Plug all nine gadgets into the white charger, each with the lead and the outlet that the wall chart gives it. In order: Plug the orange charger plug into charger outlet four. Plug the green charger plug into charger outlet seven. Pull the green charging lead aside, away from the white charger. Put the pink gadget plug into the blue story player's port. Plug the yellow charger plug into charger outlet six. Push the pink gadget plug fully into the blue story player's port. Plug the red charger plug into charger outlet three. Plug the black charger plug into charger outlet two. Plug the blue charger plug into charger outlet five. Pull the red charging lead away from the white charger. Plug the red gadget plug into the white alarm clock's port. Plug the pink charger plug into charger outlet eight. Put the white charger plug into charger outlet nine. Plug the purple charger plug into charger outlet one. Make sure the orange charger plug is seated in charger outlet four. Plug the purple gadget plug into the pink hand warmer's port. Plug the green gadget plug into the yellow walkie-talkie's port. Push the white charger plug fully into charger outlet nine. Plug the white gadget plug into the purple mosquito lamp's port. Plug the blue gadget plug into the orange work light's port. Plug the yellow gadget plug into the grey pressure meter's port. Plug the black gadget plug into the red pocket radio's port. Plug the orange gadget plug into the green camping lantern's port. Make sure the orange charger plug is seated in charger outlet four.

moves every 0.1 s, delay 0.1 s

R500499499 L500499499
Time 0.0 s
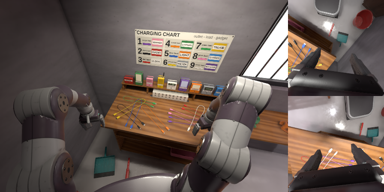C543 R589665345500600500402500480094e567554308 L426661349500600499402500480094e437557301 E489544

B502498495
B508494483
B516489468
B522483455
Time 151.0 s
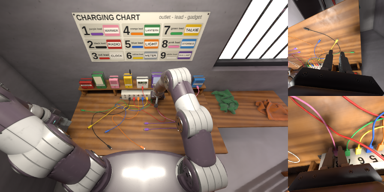C552 R524692391500596528400500498016e534581334 L398650321520595524412507547023e423542283 E500552

R501498509
R501498509
R501498510
hold
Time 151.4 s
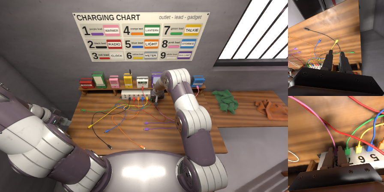C552 R524692393500596527400500498016e534583336 L398650322520595524412507547023e423542284 E500552

hold
hold
hold
R501498501501500500500
R501499498500500500500
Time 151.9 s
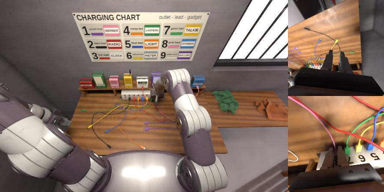C552 R524692394500596528400500498016e534583335 L398650321520595524412507547023e423542283 E500552

R501499497
hold
hold
R501499498500500500510
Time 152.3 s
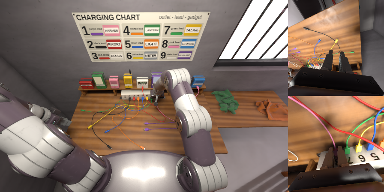C552 R524692393500596528400500498016e534582334 L398650321520595524412507547023e423542282 E500552

hold
hold
hold
hold
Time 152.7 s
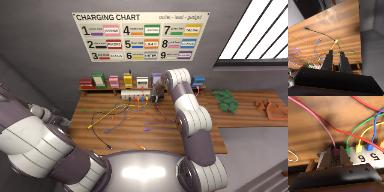C552 R524692393500596528400500498026e534582334 L398650321520595524412507547023e423542283 E500552

hold
R501494498
R501488496
R501480493
R501474492500500500503
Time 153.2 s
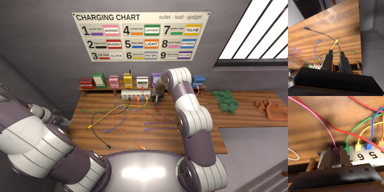C552 R524689391500596528400500498026e534578332 L398650321520595524412507547023e423542282 E500552

R502475490499497500500
R504481488499493500504
R508488486500488501500
R510495485500484501500
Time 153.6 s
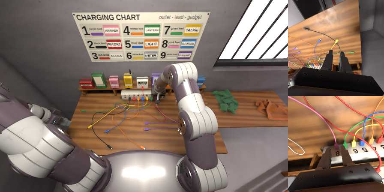C552 R525679387498596528400500490033e537569328 L398650321520595524412507547023e423542283 E500552

R511499483499482500500
R512500483499482500500
R511500483499482501500
R511500482499481501500
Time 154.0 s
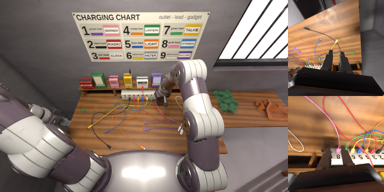C552 R530679380490596525407500464033e542566326 L398650321520595524412507547023e422542283 E500552

R512500483500481500500
R512500483500481500500
R512500482499481501500e513497498 Le500501500
R511500482499481501500
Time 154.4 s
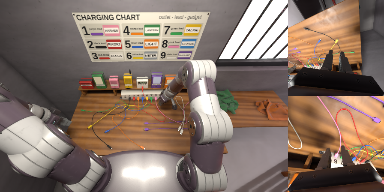C552 R535679373482596521421499439033e548564324 L398650321520595524412507547023e422542283 E500552

R511501483499481500500
R512500483499481500500
R512500483499481500500
R511500482499481500500
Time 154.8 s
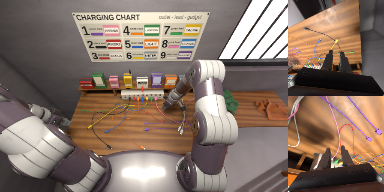C552 R540679366477596514442498419033e553564322 L398650321520595524412507547023e422542283 E500552

R511500482499482500500
R511500483500482500500
R511500483500481500500
R511500483499482500500
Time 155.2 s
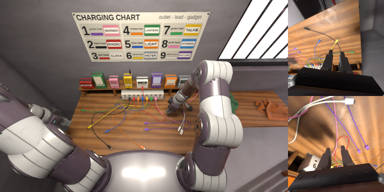C552 R544679359474596506468497405033e557563321 L398650321520595524412507547023e422542283 E500552

R511500483499482500500
R511500483499482500500
R511500483499482500500
R511500483499482500500
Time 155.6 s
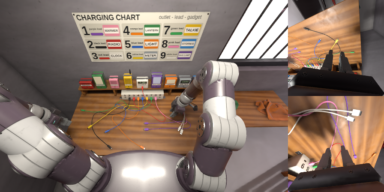C552 R549680351473596498496496400033e560563320 L398650321520595524412507547023e422542283 E500552

R511500483499482499500
R512500483499481499500
R511500483499481500500
R511500482499481500500
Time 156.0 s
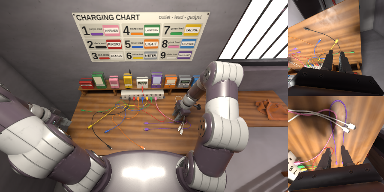C552 R554680344476596489525495403033e562563319 L398650321520595524412507547023e422542283 E500552

R511500483500482499500
R511500483500482499500
R510501483499482499500
R508503483499482500500
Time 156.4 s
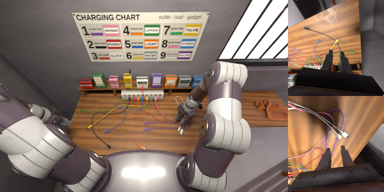C552 R559680337480596482551495414033e563562318 L398650321520595524412507547023e422542283 E500552

R507505484499482500500
R505508485500481499500
R503510484500481499500
R502511484500482499500
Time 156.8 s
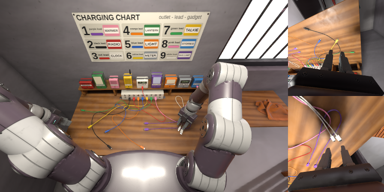C552 R562683330487596477574494433033e563564318 L398650321520595524412507547023e422542283 E500552

R502511485500483499500
R502510486500484500500
R501507490500488500500
R501504493500493499500
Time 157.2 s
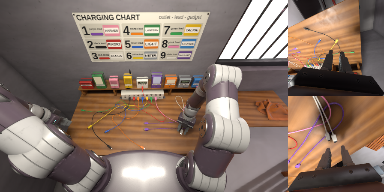C552 R562688324494596474588493454033e562567320 L398650321520595524412507547023e422542283 E500552

R501502496500497499500
R500500498500499500500
hold
hold
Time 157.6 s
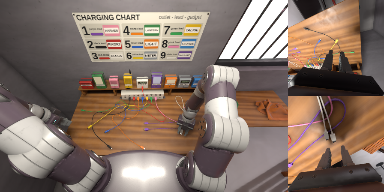C552 R562689323496596474590493458033e561567320 L398650321520595524412507547023e422542283 E500552

hold
R501505500500499500495
R502510501500498500489
R502514501
R502516501501499501500
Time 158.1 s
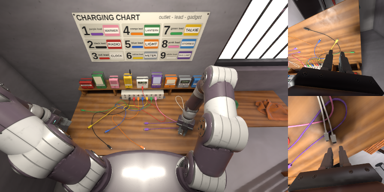C552 R563692323496596473591493460022e562571322 L398650321520595524412507547023e422542283 E500552

R502513501
R502508502500499500500
R503503504
R504500508
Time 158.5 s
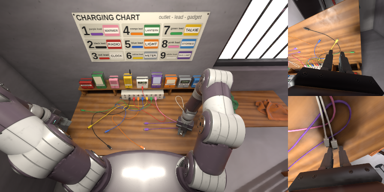C552 R563698324496596473592493461022e563575325 L398650321520595524412507547023e422542283 E500552

R505500512
R506500512
R506500510
R504500506
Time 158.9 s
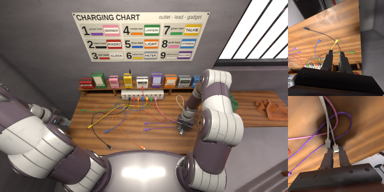C552 R566698330496596473592493461022e564576326 L398650321520595524412507547023e422542283 E500552

R502499502
hold
hold
R500500499501500500478
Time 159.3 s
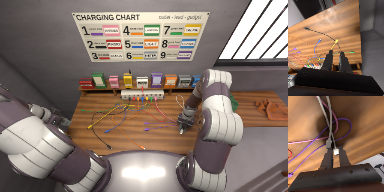C552 R566698331496596473592493461022e564576326 L398650321520595524412507547023e422542283 E500552

hold
hold
hold
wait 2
R501496499
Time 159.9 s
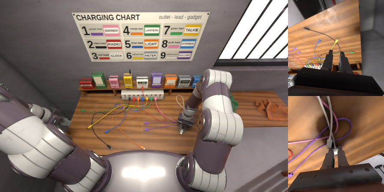C552 R566698331496596474592493461016e564576326 L398650321520595524412507547023e422542283 E500552

R501491500500501500500
R500485501500504500500
R499481503500507500500
R499481505499512500500
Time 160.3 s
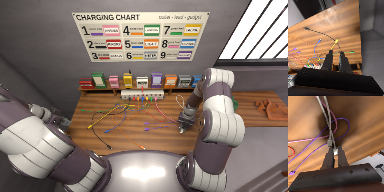C552 R566693332495597474590493457016e564571323 L398650321520595524412507547023e422542283 E500552

R500483507499516501500
R500484509500518501500
R499485509500519501500
R499485509500519501500
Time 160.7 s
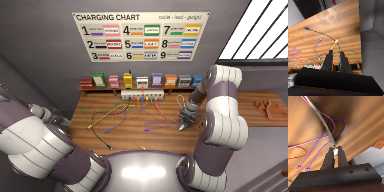C552 R566686335488596476577494436016e566567321 L398650321520595524412507547023e422542283 E500552

R498485509501518500500
R497488510501518500500
R495491510500519501500
R493495512500519501500
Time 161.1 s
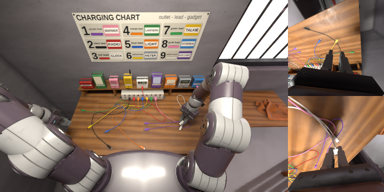C552 R564680340481596481555495417016e566564319 L398650321520595524412507547023e422542283 E500552

R491498513501518500500
R490499513501518500500
R489499513501519501500
R489499513501519501500
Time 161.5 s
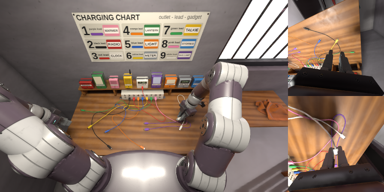C552 R560679346476596488529495404016e565564319 L398650321520595524412507547023e422542283 E500552

R490499513501518501500
R490499513501518500500
R489499513501519500500
R489499513501518501500
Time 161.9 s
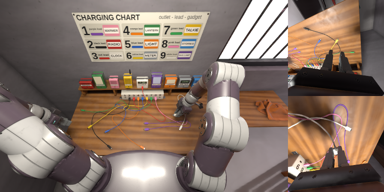C552 R555679352474596496500496400016e562564320 L398650321520595524412507547023e422542283 E500552

R490499513501518501500
R490500514501518500500
R490500514501518500500
R490499514501519500500
